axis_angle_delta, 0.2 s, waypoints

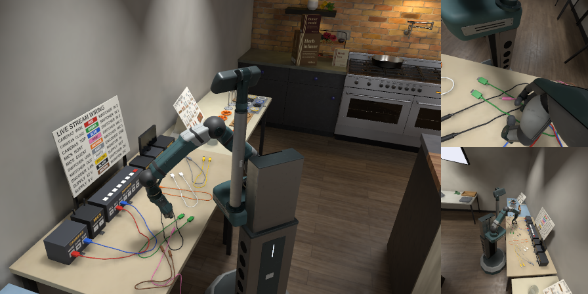R 105 463 972, 57 -4 -82, -76 -41 -51, 14, tips 17 26 106, 17 68 108, 6 43 74. Base. Camera -1192 830 2043, 78 -40 -48, -44 -90 3

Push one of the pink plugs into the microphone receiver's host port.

position: -2.2 -0.8 -2.4; rotation: -0.73 0.20 0.65 18.2; gripper: 1.4; thumb: 0.0 0.0 0.0; index: 0.0 0.1 0.0; middle: 0.0 0.0 0.0
base: 0.0 0.0 0.0
